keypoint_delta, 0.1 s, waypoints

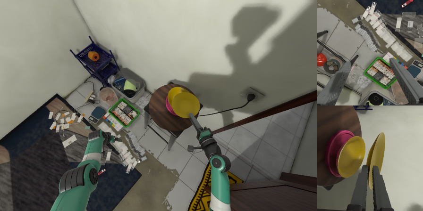R 170 614 178, -30 35 89, -11 -94 33, 9. L -305 859 72, 0 100 0, -100 0 -8, 80. Base. Camera 1530, 0 93 36, 100 0 0

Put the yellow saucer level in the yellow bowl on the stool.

R501500499497491503499507497 L500500499 B499500499
